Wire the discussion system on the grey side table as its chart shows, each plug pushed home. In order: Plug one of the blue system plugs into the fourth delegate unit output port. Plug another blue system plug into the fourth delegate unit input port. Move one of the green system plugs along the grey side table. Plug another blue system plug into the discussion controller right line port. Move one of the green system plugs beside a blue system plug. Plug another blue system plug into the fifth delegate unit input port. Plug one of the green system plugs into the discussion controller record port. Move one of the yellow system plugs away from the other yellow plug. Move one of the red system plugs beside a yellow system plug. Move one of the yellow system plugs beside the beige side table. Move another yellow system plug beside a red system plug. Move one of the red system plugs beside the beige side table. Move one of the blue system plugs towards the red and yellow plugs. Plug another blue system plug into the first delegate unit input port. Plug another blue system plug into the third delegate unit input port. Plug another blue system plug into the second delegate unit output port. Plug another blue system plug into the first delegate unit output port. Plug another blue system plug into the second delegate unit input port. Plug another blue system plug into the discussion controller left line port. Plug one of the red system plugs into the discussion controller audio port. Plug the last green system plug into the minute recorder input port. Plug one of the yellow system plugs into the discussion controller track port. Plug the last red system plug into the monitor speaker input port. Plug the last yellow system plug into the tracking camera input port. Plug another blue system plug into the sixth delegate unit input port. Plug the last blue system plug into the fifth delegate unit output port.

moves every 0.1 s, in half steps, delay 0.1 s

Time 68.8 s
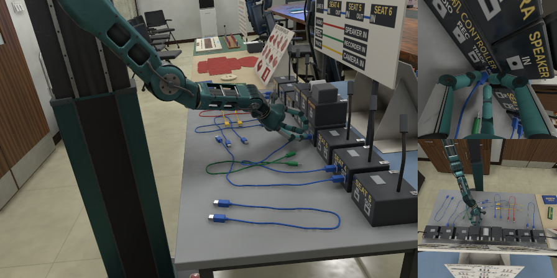C525 R566612493585553502529458414022t500478652i512507649m482511652e468549451

R442468458500512500500i506503502
R435488439498518501500
R435506428498522501500
R439516426500524500500
R445522429500522500500
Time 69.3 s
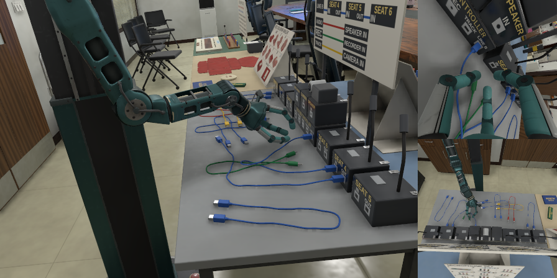C525 R550607478584554490516458411029t500477653i519511652m480512652e447560442

R452524439499518503500
R463520451498514501500
R472516463500512500500
R483510480
hold
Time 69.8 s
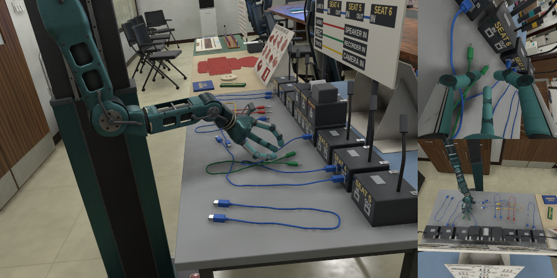C525 R539612464581555478504458409029t500477653i520511652m480512652e433563435

hold
hold
R514500497500500504500
R528502492503500510500
R533504490505500513500
R533506490504500516500
